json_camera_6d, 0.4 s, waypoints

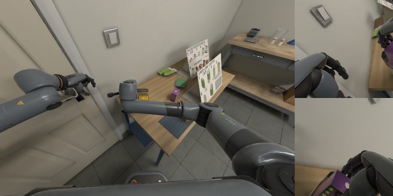R -109 -38 638, -1 45 89, -6 -89 45, 38, tips 17 18 124, 26 72 124, 6 73 124, -15 74 121. L -313 -48 533, 6 46 88, -19 87 -44, 24, tips 17 -19 124, 26 -74 125, 6 -44 75, -13 -41 67. Base. Camera 639, 0 -66 -75
{"right": {"position": [-0.109, -0.038, 0.638], "rotation": [-0.998, 0.048, -0.040, -0.061, -0.892, 0.448], "gripper": 0.038, "thumb": [0.017, 0.018, 0.124], "index": [0.026, 0.072, 0.124], "middle": [0.006, 0.073, 0.124], "ring": [-0.015, 0.074, 0.121]}, "left": {"position": [-0.313, -0.048, 0.533], "rotation": [0.979, 0.147, -0.140, -0.195, 0.875, -0.444], "gripper": 0.024, "thumb": [0.017, -0.019, 0.124], "index": [0.026, -0.074, 0.125], "middle": [0.006, -0.044, 0.075], "ring": [-0.013, -0.041, 0.067]}, "base": [0.000, 0.000, 0.000]}

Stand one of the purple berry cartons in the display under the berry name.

{"right": {"position": [-0.109, -0.030, 0.641], "rotation": [-0.998, 0.057, -0.031, -0.065, -0.881, 0.469], "gripper": 0.023, "thumb": [0.018, 0.033, 0.122], "index": [0.025, 0.064, 0.123], "middle": [0.006, 0.069, 0.123], "ring": [-0.015, 0.072, 0.121]}, "left": {"position": [-0.313, -0.048, 0.532], "rotation": [0.979, 0.147, -0.140, -0.195, 0.875, -0.444], "gripper": 0.024, "thumb": [0.017, -0.018, 0.124], "index": [0.025, -0.074, 0.125], "middle": [0.006, -0.044, 0.074], "ring": [-0.013, -0.041, 0.067]}, "base": [0.000, 0.000, 0.000]}
